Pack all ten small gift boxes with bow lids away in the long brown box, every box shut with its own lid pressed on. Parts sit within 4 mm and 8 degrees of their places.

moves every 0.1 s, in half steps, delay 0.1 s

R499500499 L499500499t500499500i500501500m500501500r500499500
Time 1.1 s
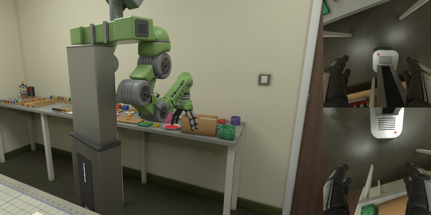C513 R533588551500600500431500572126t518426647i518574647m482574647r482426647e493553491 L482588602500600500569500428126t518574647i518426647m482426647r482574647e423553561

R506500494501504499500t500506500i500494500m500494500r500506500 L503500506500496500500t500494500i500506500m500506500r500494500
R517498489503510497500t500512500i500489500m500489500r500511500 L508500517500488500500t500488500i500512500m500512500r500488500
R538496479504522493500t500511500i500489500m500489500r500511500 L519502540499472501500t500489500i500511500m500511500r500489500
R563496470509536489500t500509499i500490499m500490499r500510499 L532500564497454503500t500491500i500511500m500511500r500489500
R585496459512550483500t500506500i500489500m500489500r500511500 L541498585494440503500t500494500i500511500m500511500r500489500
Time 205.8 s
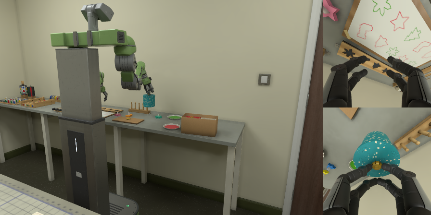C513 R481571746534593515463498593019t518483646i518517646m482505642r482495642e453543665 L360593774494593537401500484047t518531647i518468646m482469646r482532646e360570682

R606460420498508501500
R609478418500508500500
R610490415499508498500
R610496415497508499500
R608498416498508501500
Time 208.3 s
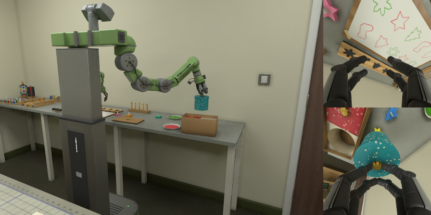C513 R584562670536593506485500599019t518483646i518517646m482505642r482495642e503541632 L360593774494593537401500484047t518531647i518468646m482469646r482532646e360570682

hold
R495496498
hold
hold
hold
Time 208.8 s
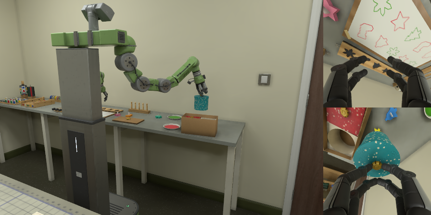C513 R584562670536593506485500599019t518483646i518517646m482505642r482495642e503541632 L360593774494593537401500484047t518531647i518468646m482469646r482532646e360570682

R500498487
R501498470
R505500442
R508502416
R514506391
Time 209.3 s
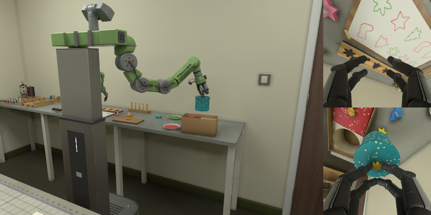C513 R585562662536593506485500599019t518483646i518517646m482505642r482495642e503543628 L360593774494593537401500484047t518531647i518468646m482469646r482532646e360570682

R517508379
R515506384
R512506401500502500500
R507502432
R502502459
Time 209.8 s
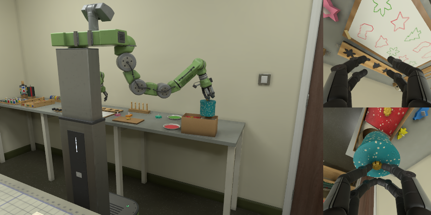C513 R589565634536593506485499599019t518483646i518517646m482505642r482495642e503548614 L360593774494593537401500484047t518531647i518468646m482469646r482532646e360570682

R498508483
R497518495
R497530499
R497538499
R497548499
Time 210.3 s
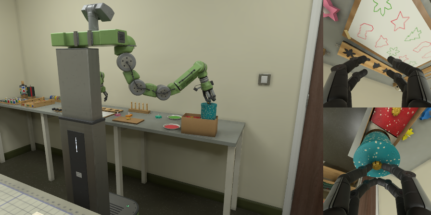C513 R590570631536593506485499599019t518483646i518517646m482505642r482495642e502550611 L360593774494593537401500484047t518531647i518468646m482469646r482532646e360570682

R497554499
R497560499
R497562499
R497560499
R496554500
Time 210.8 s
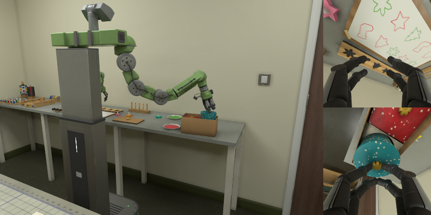C513 R590586631536593506485499599019t518483646i518517646m482505642r482495642e499558610 L360593774494593537401500484047t518531647i518468646m482469646r482532646e360570682

R495546498
R495538498
R496528497
R497518499
R497508499
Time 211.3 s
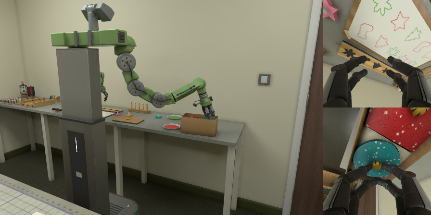C513 R589598631536593506486499599019t518483646i518517646m482505642r482495642e495563610 L360593774494593537401500484047t518531647i518468646m482469646r482532646e360570682

hold
hold
R497486499
R497470499
R499442498
R499418498
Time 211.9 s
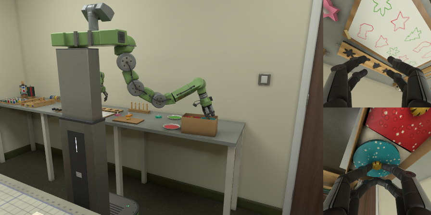C513 R589596631536593506486499599019t518483646i518517646m482505642r482495642e496563610 L360593774494593537401500484047t518531647i518468646m482469646r482532646e360570682

R497398499
R497394499
R497396499
R496408497501500502500
R489432492
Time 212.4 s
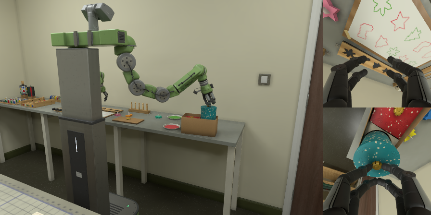C513 R589572631537593506486499599019t518483646i518517646m482505642r482495642e502552611 L360593774494593537401500484047t518531647i518468646m482469646r482532646e360570682

R480456481
R462480463
R444492445
R424498426
R412498416e424514459 Le501502502
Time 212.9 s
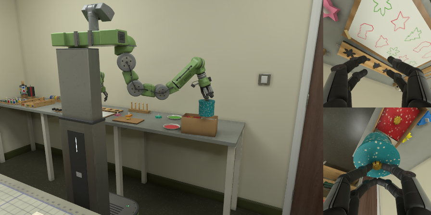C513 R581562622536593507485499599019t518483646i518517646m482505642r482495642e495551606 L360593774494593537401500484047t518531647i518468646m482469646r482532646e360570682

R417498420
R430498434
R450500453
R470500470
R486500485
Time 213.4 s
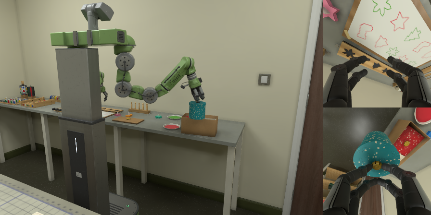C513 R564561606537593507485499599019t518483646i518517646m482505642r482495642e482553599 L360593774494593537401500484047t518531647i518468646m482469646r482532646e360570682

hold
hold
hold
hold
R505498506
R518500518
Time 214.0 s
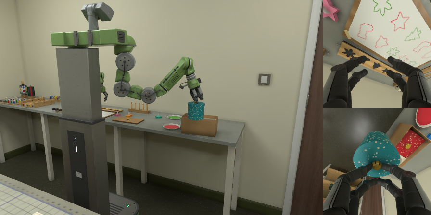C513 R562562604536593506485499599019t518483646i518517646m482505642r482495642e481553599 L360593774494593537401500484047t518531647i518468646m482469646r482532646e361570682

R536502538
R555506553
R572506570
R581508579
R575506577
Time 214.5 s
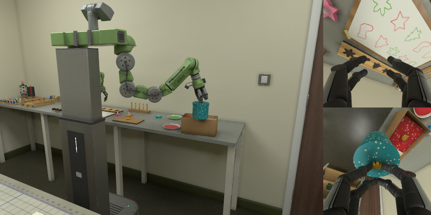C513 R574563615535593506485499599019t518483646i518517646m482505642r482495642e491552604 L360593774494593537401500484047t518531647i518468646m482469646r482532646e361570682

R563504565
R542500544
R524498526
R509506509
R501516502
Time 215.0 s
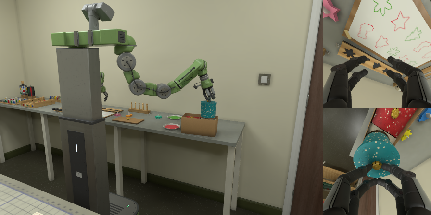C513 R589565630535593506486499599019t518483646i518517646m482505642r482495642e503548611 L360593774494593537401500484047t518531647i518468646m482469646r482532646e360570682

R497530499
R497538499
R497550499
R497556499 L497500499
R496560497
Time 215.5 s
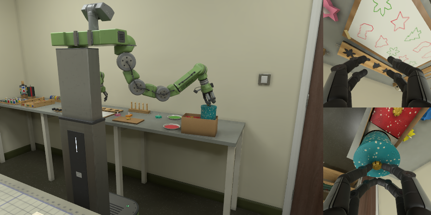C513 R590574631536593506485499599019t518483646i518517646m482505642r482495642e501553611 L360593774494593537401500484047t518531647i518468646m482469646r482532646e360570682

R496560497
R497558499
R497556499
R496548500
R495538498
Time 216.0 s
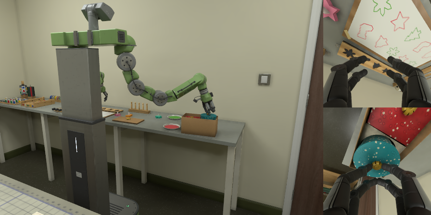C513 R590592631536593506486499599019t518483646i518517646m482505642r482495642e496561610 L360593774494593537401500484047t518531647i518468646m482469646r482532646e360570682

R497526499
R497518499
R497508499
Re490482498
Re490480498
